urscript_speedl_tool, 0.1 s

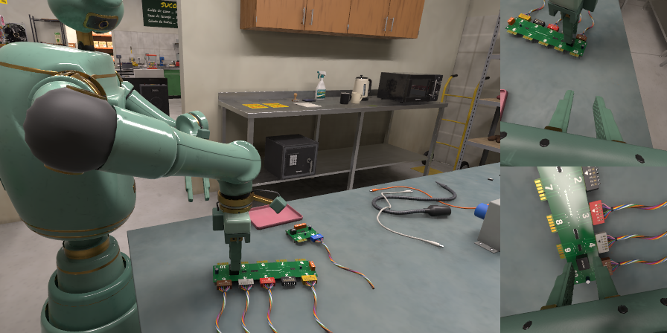R -19 401 536, 1 100 -1, 12 -1 -99, 28. L -119 339 705, 18 70 -69, -97 0 -25, 30. Camera 447, 1 34 94, 100 -3 0

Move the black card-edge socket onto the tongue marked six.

speedl(in_tool([-0.006, 0.001, 0.046, 0.00, 0.00, 0.00]), a=5) # right
rq_move(191) # right
speedl(in_tool([0.000, 0.000, 0.000, 0.00, 0.00, 0.00]), a=5) # left
rq_move(186) # left
